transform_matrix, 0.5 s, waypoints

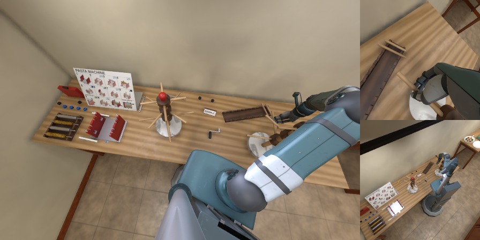R 577 -195 1009, -20 58 -79, 24 -76 -61, 8, tips 17 36 124, 24 58 125, 7 58 125. Base. Camera -5 200 1737, 38 19 -90, 45 -89 0
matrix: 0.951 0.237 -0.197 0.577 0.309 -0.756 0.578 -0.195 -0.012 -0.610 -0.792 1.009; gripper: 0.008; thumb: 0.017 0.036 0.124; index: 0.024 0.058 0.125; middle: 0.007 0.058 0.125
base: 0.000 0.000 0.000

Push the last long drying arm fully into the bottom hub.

matrix: 0.949 0.250 -0.192 0.575 0.316 -0.759 0.570 -0.194 -0.003 -0.601 -0.799 1.009; gripper: 0.000; thumb: 0.018 0.059 0.115; index: 0.022 0.047 0.120; middle: 0.006 0.047 0.120
